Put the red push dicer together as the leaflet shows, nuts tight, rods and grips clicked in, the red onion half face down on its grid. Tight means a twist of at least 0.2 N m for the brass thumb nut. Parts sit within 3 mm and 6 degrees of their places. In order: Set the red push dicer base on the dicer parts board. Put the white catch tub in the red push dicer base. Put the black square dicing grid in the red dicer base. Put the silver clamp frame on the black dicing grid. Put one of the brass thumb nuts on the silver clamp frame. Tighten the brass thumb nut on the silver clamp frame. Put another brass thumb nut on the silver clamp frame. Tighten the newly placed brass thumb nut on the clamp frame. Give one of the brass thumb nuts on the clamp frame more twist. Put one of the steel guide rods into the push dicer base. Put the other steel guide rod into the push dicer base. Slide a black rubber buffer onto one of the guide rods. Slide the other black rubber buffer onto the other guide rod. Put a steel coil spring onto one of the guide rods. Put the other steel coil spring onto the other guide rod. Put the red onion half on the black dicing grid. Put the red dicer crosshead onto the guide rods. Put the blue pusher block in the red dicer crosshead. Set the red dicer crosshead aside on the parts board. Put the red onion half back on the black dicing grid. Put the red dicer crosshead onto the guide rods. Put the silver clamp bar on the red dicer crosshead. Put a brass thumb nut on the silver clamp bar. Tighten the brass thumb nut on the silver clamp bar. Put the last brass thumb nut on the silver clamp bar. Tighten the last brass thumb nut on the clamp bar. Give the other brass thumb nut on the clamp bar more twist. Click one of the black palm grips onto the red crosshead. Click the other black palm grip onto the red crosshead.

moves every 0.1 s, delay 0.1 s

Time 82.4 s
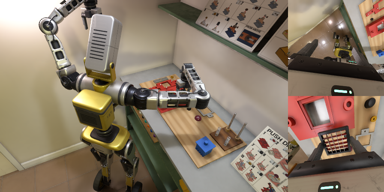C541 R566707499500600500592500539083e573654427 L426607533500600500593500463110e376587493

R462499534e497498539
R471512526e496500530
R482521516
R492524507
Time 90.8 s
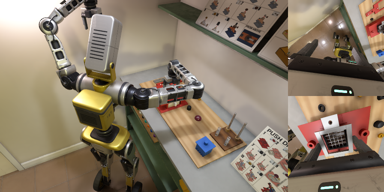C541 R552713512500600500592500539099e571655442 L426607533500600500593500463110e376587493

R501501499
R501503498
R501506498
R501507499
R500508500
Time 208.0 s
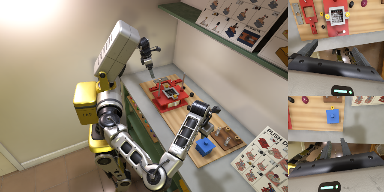C541 R565673381524596518561500421030e510654323 L515671507532595502507499400110e462645563

L495506505501496494500
L497503504501497496500
L498501502501499498500
hold
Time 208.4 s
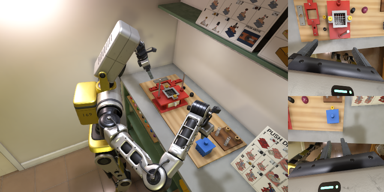C541 R565673381524596518561500421030e510654323 L514673509539592505512500401110e457647564

hold
L510506506500501499460
L521512512500503499460
L531518518500504498460
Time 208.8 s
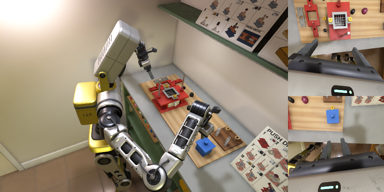C541 R565673381524596518561500421030e510654323 L518675511540592504509500400110e456649564

L539521522500505497500
L544524525500507495460
L547525527500508495468
L549526528500508494500
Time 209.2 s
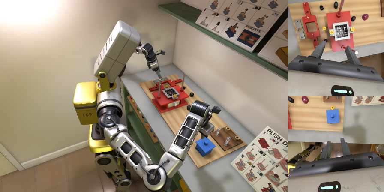C541 R565673381524596518561500421030e510654323 L536685522544590499500500400042e456652564

L549527527500509494500
L549526527500510494500
L549526527500510493500
L549527527499510493500
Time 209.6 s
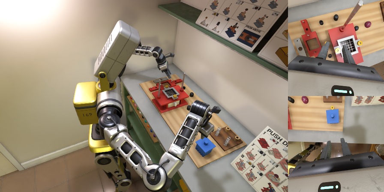C541 R565673381524596518561500421030e510654323 L557696533551586492486500401042e462656563

L548527527499509493500
L547529526499509494500e528511491
L546531525499509494500e532513488
L544535523499508494500
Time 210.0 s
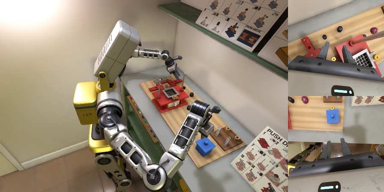C541 R565673381524596518561500421030e510654323 L577709545556581483472499404042e474662559

L540538521499507495500
L531539516499506496500
L521538511499505497500
L511532505499503497500
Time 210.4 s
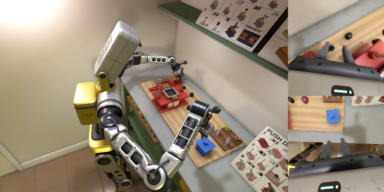C541 R565673381524596518561500421030e510654323 L590726552558578476463499407042e489672550

L504524501
L501513500
hold
hold
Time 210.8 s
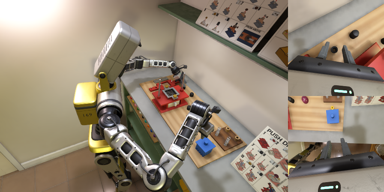C541 R565673381524596518561500421030e510654323 L591733552560576475462500408042e491675547

hold
L499501501
L498503502
L498506501
L499508500
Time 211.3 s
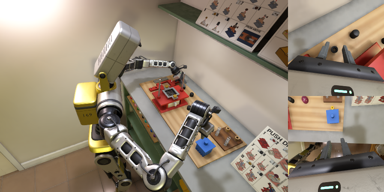C541 R565673381524596518561500421030e510654323 L591733553560576475462500408042e490676548

L500511499
L500512500501500500500
L500512500
L500510500
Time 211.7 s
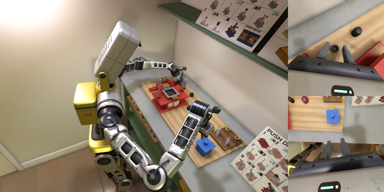C541 R565673381524596518561500421030e510654323 L591738553560577476462500408042e491678546

L500508500
L500505500
L500502500
hold
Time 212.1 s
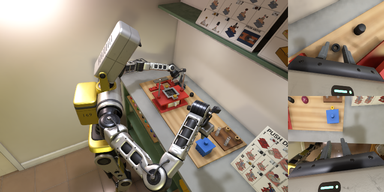C541 R565673381524596518561500421030e510654323 L591741552559577476462500408042e492679545

hold
hold
L500500500500500500460
L500500500500500500460
L500500500500500500460
